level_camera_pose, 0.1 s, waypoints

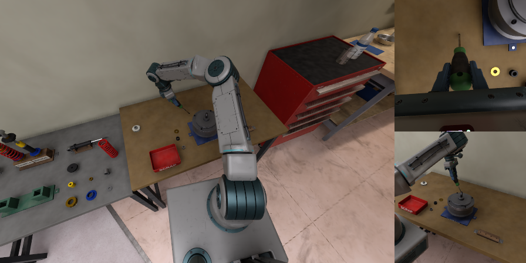R -129 650 662, 29 95 12, 38 0 -93, 32. Base. Head -12 55. Camera 796, 0 82 57, 100 0 0
R468662415529595512538500407032 B500500500 E500500

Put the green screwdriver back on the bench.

R456673410529595512538500408027
